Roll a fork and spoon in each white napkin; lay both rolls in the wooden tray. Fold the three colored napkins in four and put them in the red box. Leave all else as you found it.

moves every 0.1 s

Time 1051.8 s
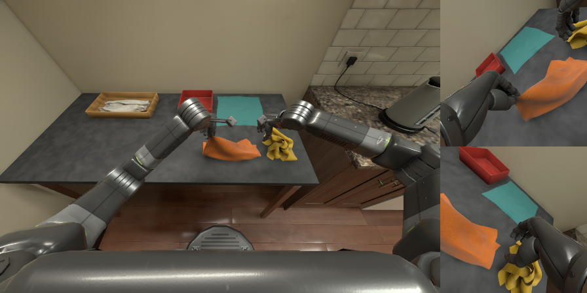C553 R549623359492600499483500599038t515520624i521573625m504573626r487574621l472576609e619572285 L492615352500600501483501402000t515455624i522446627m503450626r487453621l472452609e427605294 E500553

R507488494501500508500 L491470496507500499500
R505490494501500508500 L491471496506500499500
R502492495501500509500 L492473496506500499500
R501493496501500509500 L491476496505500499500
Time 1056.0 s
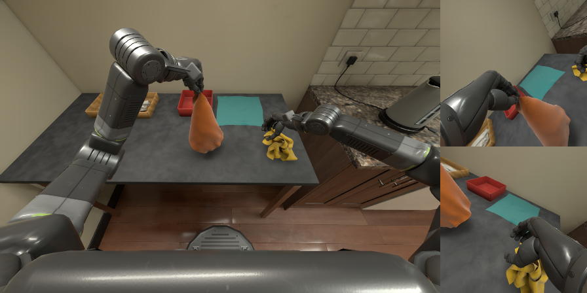C553 R551617355462593500485494599038t515520624i521573625m504573626r487574621l472576609e627569274 L483567359514595529459532415000t514455624i522447626m502450626r487453621l472452609e418588303 E500553

L497478508502518498500
L497479508502518499500
L498480507502518498500
L498483506502517498500
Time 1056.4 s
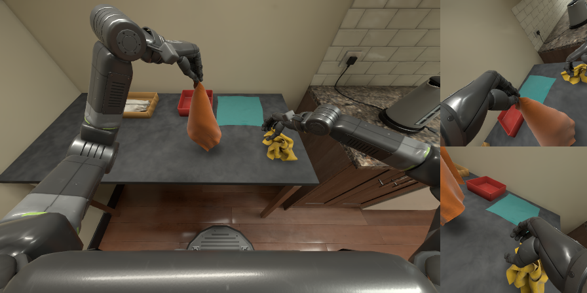C553 R551617355463593500485494599038t515520624i521573625m504573626r487574621l472576609e628569274 L483560362523594526440534428000t514455624i522447626m502450626r487453621l472452609e417583304 E500553

L498486505502515498500
L498488505502514499500
L499490504501513499500
L499491503501512499500
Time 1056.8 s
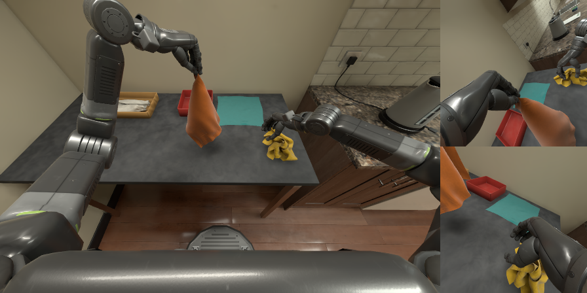C553 R551617355463593500485494599038t515520624i521573625m504573626r487574621l472576609e628569274 L483555364529593523428537441000t514455624i522448626m502449626r487453621l472452609e417580306 E500553

L499493502501510499500
L499496501501506499500
hold
hold
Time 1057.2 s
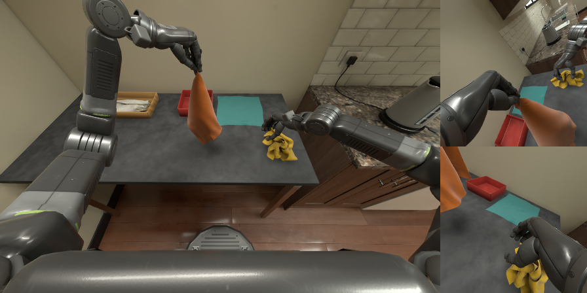C553 R551617355463593500485494599038t515520624i521573625m504573626r487574621l472576609e628569274 L483554365531593522424538447000t513455624i522448626m502449626r487453621l472452609e418579307 E500553

hold
hold
hold
hold
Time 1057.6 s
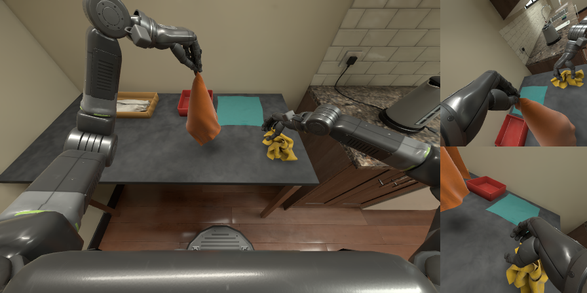C553 R551617355463593500485494599038t515520624i521573625m504573626r487574621l472576609e628569274 L483554365531593522424538447000t513455624i522448626m502449626r487453621l472452609e418579307 E500553

hold
hold
hold
hold
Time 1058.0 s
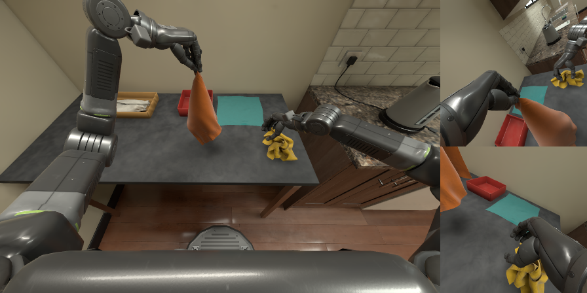C553 R551617355463593500485494599038t515520624i521573625m504573626r487574621l472576609e628569274 L483554365531593522424538447000t513455624i522448626m502449626r487453621l472452609e418579307 E500553

hold
hold
L499499499500501500500
hold
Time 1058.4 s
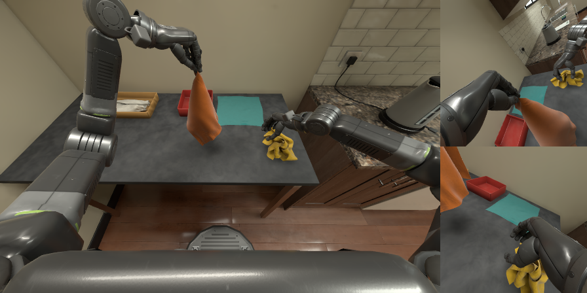C553 R551617355463593500485494599038t515520624i521573625m504573626r487574621l472576609e628569274 L483554365531593521424538447000t513455624i522448626m502449626r487453621l472452609e418579307 E500553

hold
hold
hold
hold
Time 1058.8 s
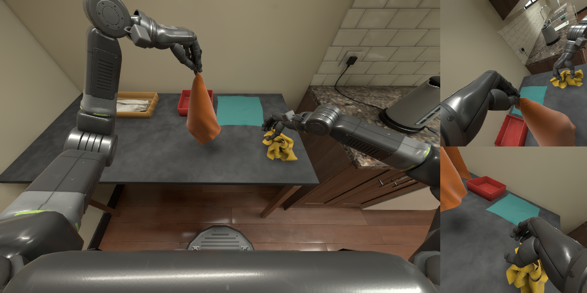C553 R551617355463593500485494599038t515520624i521573625m504573626r487574621l472576609e628569274 L483554365531593521424538447000t513455624i522448626m502449626r487453621l472452609e418579307 E500553

hold
hold
hold
hold
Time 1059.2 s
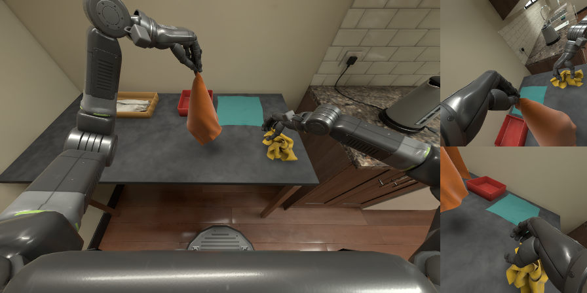C553 R551617355463593500485494599038t515520624i521573625m504573626r487574621l472576609e628569274 L483554365531593521424538447000t513455624i522448626m502449626r487453621l472452609e418579307 E500553

hold
hold
hold
hold
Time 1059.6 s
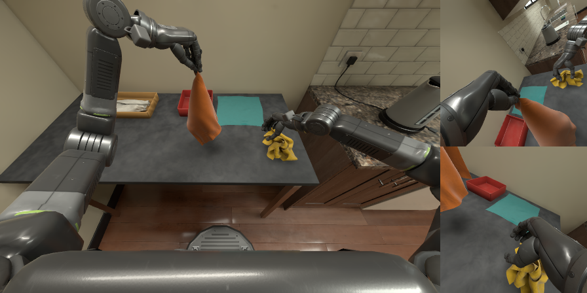C553 R551617355463593500485494599038t515520624i521573625m504573626r487574621l472576609e628569274 L483554365531593521424538447000t513455624i522448626m502449626r487453621l472452609e418579307 E500553

hold
hold
hold
R497498500500500503500t500495500i500505500m500505500r500505500l501505500 L498499498500502500500
R495497501499500506500t500490500i500510500m500510500r500510500l501510500 L498499498500504500500
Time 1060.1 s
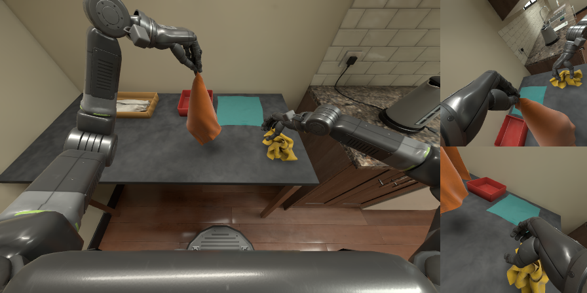C553 R550617355460592500485493599044t515518624i521576625m504576626r487577621l472579609e628569274 L483554365531593521423537448000t513455624i522448626m502449626r487453621l472452609e418579307 E500553

R494497501499501508500 L498499499500506500500
R494497501499501508500 L499498500500507500500
R493497501499501509500i500501500l500501500 L499498500500508500500
R493496502499501510500 L499498499500508500500
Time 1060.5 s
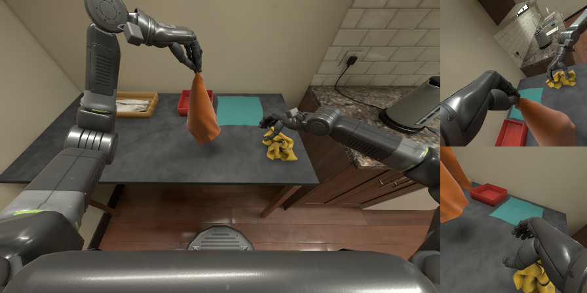C553 R548616356451587499487494599057t515511624i521583625m504583626r487583621l473586609e628570273 L483554365533593518419537455000t513455624i522449626m502449626r487453621l472452609e418578307 E500553

R492496502499501511500 L499499499500508500500
R492496502499502511500 L499499499501509500500
R492496502499502511500 L499499499500510500500
R491496503498502512500 L499499499500510500500
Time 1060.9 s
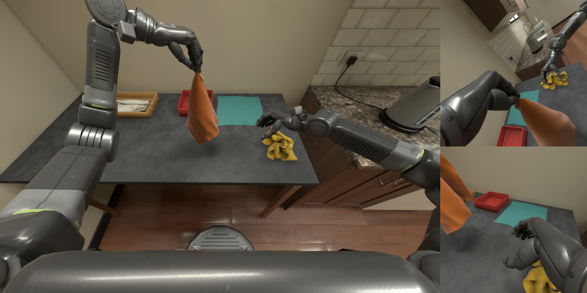C553 R545614357439579499490493599058t515510624i521583625m504583626r487584621l473586609e627572273 L483554365534593514414537465000t513455624i522449626m502449626r487453621l472452609e420576308 E500553

R490497503498501513500 L499499499500510500500
R490496503498501514500 L499500499500511499500
R489496502498502514500 L499499500500511499500
R489496503498502514500 L498499499500511500500
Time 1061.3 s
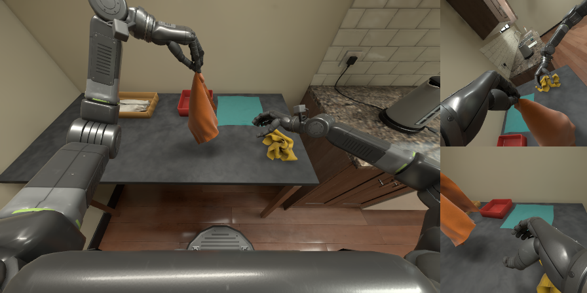C553 R540613359424565498493495600058t515510624i521583625m504583626r487584621l473586609e626575273 L483554365537593508410538479000t513455624i522449626m502449626r487453621l472452609e422574310 E500553

R489496503499502514500 L499498499501511500500
R490497503499502514500 L499499499500511500500
R490497502498502514500 L499499500500511500500
R490497502498502513500 L499499500500511500500
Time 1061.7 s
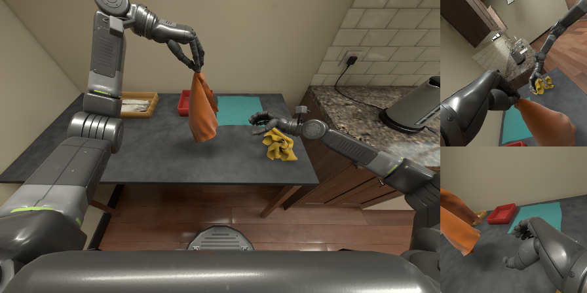C553 R536611360413549499496497600058t515510624i521583625m504583626r487584621l473586609e624580273 L483554365537593502408537493000t512455624i522450626m502449626r487453621l472452609e424570311 E500553

R490497502499501512500 L499499499500510500500
R490497502499501511500 L499498498500509500500
R491497502499501511500 L499499499500509500500
R492497501499501510500 L499499499500508500500
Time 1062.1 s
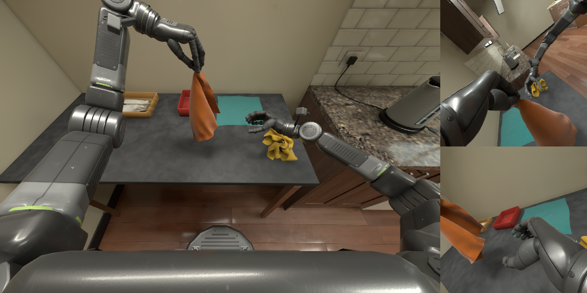C553 R532610361406535499498498600058t515510624i521583625m504583626r487584621l473586609e621588272 L483554365538593498407538505000t512455624i522450625m502448626r487453621l472452609e427567313 E500553

R492498501498501510500 L499499499500508500500
R493497501498501509500 L499499499501507500500
R492497501499501508500 L499499499501507500500
R493497501500501507500 L499499499500506500500e502490501
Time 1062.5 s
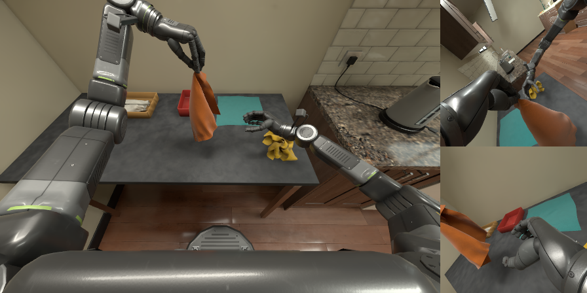C553 R529609362403524500500500600058t515510624i521583625m504583626r487584621l473586609e617594271 L483555365537593494408537514000t512455624i522450625m502448626r487453621l472452609e429563314 E500553

R495499500500501505500
R498499499
hold
hold
